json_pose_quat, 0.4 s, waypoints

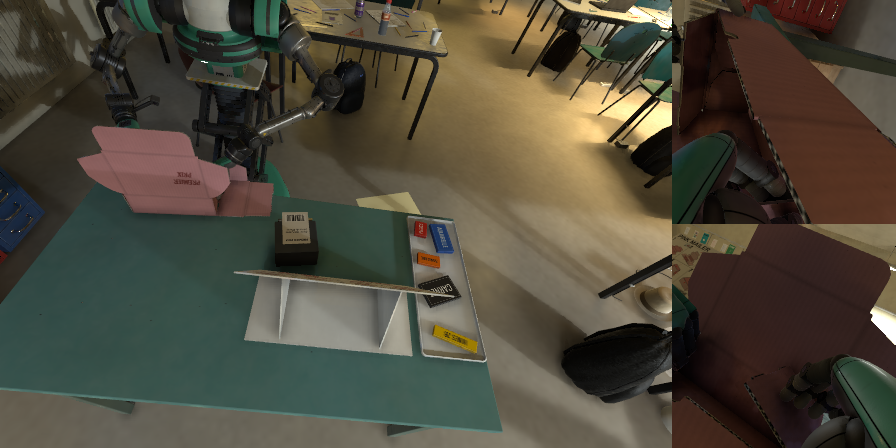R 518 -99 867, 45 43 -78, 73 32 60, 73, tips 15 4 125, 20 91 126, 4 93 125, -13 90 121, -28 92 108. L 573 114 805, 58 5 -81, -8 100 0, 0, tips 16 -41 124, 21 -53 126, 4 -52 125, -12 -50 121, -27 -50 109. Base. Camera 1220 448 1557, -62 6 -78, -7 99 13
{"right": {"position": [0.518, -0.099, 0.867], "rotation": [0.089, 0.487, 0.808, 0.320], "gripper": 0.073, "thumb": [0.015, 0.004, 0.125], "index": [0.020, 0.091, 0.126], "middle": [0.004, 0.093, 0.125], "ring": [-0.013, 0.090, 0.121], "little": [-0.028, 0.092, 0.108]}, "left": {"position": [0.573, 0.114, 0.805], "rotation": [0.305, -0.037, 0.952, 0.012], "gripper": 0.000, "thumb": [0.016, -0.041, 0.124], "index": [0.021, -0.053, 0.126], "middle": [0.004, -0.052, 0.125], "ring": [-0.012, -0.050, 0.121], "little": [-0.027, -0.050, 0.109]}, "base": [0.000, 0.000, 0.000]}

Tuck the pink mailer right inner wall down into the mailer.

{"right": {"position": [0.518, -0.087, 0.859], "rotation": [0.046, 0.403, 0.883, 0.235], "gripper": 0.064, "thumb": [0.015, 0.009, 0.125], "index": [0.021, 0.087, 0.125], "middle": [0.004, 0.089, 0.125], "ring": [-0.013, 0.085, 0.121], "little": [-0.028, 0.088, 0.109]}, "left": {"position": [0.574, 0.115, 0.800], "rotation": [0.298, -0.037, 0.954, 0.013], "thumb": [0.018, -0.066, 0.112], "index": [0.020, -0.032, 0.115], "middle": [0.004, -0.049, 0.123], "ring": [-0.012, -0.047, 0.120], "little": [-0.027, -0.050, 0.108]}, "base": [0.000, -0.001, 0.000]}
